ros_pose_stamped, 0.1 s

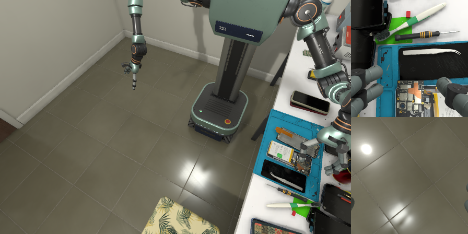R 390 -563 635, 31 -32 -89, -58 -81 9, 126, tips 0 -75 146, 12 74 147, -12 74 147. L 587 455 863, 47 4 -88, -7 -99 -8, 62, tips 0 41 145, 12 -39 146, -12 -39 146. Camera 982 143 1478, -47 -29 -84, -48 88 -4
right_pose: {position: {x: 0.3900, y: -0.5635, z: 0.6353}, orientation: {x: 0.929, y: -0.288, z: 0.203, w: 0.110}}
right_gripper: {position: 0.1261}
right_thumb: {thumb_x: 0.0000, thumb_y: -0.0750, thumb_z: 0.1456}
right_index: {index_x: 0.0115, index_y: 0.0740, index_z: 0.1466}
right_middle: {middle_x: -0.0115, middle_y: 0.0740, middle_z: 0.1466}
left_pose: {position: {x: 0.5865, y: 0.4552, z: 0.8631}, orientation: {x: -0.969, y: 0.046, z: -0.243, w: 0.031}}
left_gripper: {position: 0.0625}
left_thumb: {thumb_x: 0.0000, thumb_y: 0.0406, thumb_z: 0.1454}
left_index: {index_x: 0.0115, index_y: -0.0390, index_z: 0.1465}
left_middle: {middle_x: -0.0115, middle_y: -0.0390, middle_z: 0.1465}

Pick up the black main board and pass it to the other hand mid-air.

right_pose: {position: {x: 0.3900, y: -0.5635, z: 0.6353}, orientation: {x: 0.930, y: -0.288, z: 0.202, w: 0.110}}
right_thumb: {thumb_x: 0.0000, thumb_y: -0.0749, thumb_z: 0.1456}
right_index: {index_x: 0.0115, index_y: 0.0736, index_z: 0.1468}
right_middle: {middle_x: -0.0115, middle_y: 0.0736, middle_z: 0.1468}
left_pose: {position: {x: 0.5828, y: 0.4605, z: 0.8541}, orientation: {x: -0.969, y: 0.043, z: -0.239, w: 0.034}}
left_gripper: {position: 0.0627}
left_thumb: {thumb_x: 0.0000, thumb_y: 0.0408, thumb_z: 0.1454}
left_index: {index_x: 0.0115, index_y: -0.0393, index_z: 0.1465}
left_middle: {middle_x: -0.0115, middle_y: -0.0393, middle_z: 0.1465}
